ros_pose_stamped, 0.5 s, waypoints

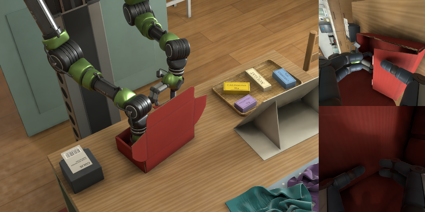R 549 -17 15, 10 51 -85, -10 86 50, 28, tips 0 -23 129, 12 23 130, -12 22 130. L 449 50 123, 16 -78 -60, 0 61 -79, 36, tips 0 27 129, 12 -26 131, -12 -26 130. Base. Camera 1532 -592 1293, -63 38 -68, 57 82 -7
right_pose: {position: {x: 0.5491, y: -0.0171, z: 0.0153}, orientation: {x: -0.036, y: 0.962, z: 0.262, w: 0.064}}
right_gripper: {position: 0.0283}
right_thumb: {thumb_x: 0.0000, thumb_y: -0.0231, thumb_z: 0.1293}
right_index: {index_x: 0.0115, index_y: 0.0226, index_z: 0.1304}
right_middle: {middle_x: -0.0115, middle_y: 0.0220, middle_z: 0.1303}
left_pose: {position: {x: 0.4492, y: 0.0500, z: 0.1230}, orientation: {x: -0.037, y: 0.895, z: -0.439, w: 0.072}}
left_gripper: {position: 0.0356}
left_thumb: {thumb_x: 0.0000, thumb_y: 0.0265, thumb_z: 0.1287}
left_index: {index_x: 0.0115, index_y: -0.0263, index_z: 0.1306}
left_middle: {middle_x: -0.0115, middle_y: -0.0261, middle_z: 0.1303}
base: {forward: 0.0000, left: 0.0000, turn_left: 0.000}

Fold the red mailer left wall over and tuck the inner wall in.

right_pose: {position: {x: 0.5455, y: -0.0157, z: 0.0068}, orientation: {x: -0.035, y: 0.961, z: 0.268, w: 0.062}}
right_gripper: {position: 0.0411}
right_thumb: {thumb_x: 0.0000, thumb_y: -0.0357, thumb_z: 0.1354}
right_index: {index_x: 0.0115, index_y: 0.0228, index_z: 0.1305}
right_middle: {middle_x: -0.0115, middle_y: 0.0219, middle_z: 0.1303}
left_pose: {position: {x: 0.3660, y: 0.1133, z: 0.1118}, orientation: {x: -0.023, y: 0.899, z: -0.425, w: 0.106}}
left_gripper: {position: 0.0314}
left_thumb: {thumb_x: 0.0000, thumb_y: 0.0253, thumb_z: 0.1291}
left_index: {index_x: 0.0115, index_y: -0.0240, index_z: 0.1305}
left_middle: {middle_x: -0.0115, middle_y: -0.0238, middle_z: 0.1306}
base: {forward: 0.0000, left: 0.0001, turn_left: 0.000}
